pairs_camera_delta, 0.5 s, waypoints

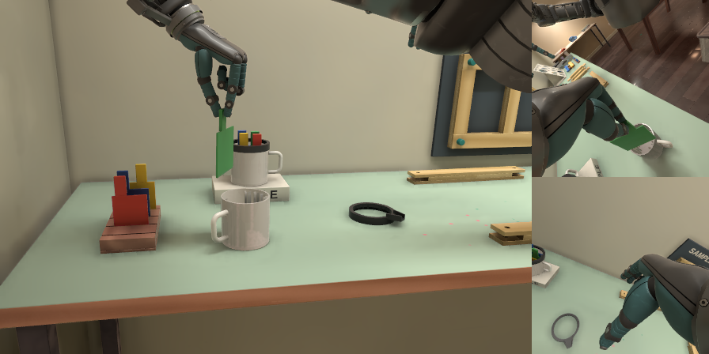R 300 -255 823, -13 95 29, -1 -30 95, 96, tips 15 -12 123, 21 106 124, 4 106 125, -13 107 122. L -70 -113 720, 3 96 27, -98 -2 19, 0, tips 15 -37 125, 16 -54 126, 6 -45 64, -11 -42 57. Base. Camera 338, 1 -96 -28

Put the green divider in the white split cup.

R: position x=+0 y=+0 z=+0 | L: position x=+36 y=+0 z=+3 rotation rx=-0.6 ry=+25.1 rz=+7.4 thumb thumb_x=+1 thumb_y=-10 thumb_z=-3 index index_x=+1 index_y=+10 index_z=-3 middle middle_x=+0 middle_y=+0 middle_z=+0 ring ring_x=+0 ring_y=+0 ring_z=+0
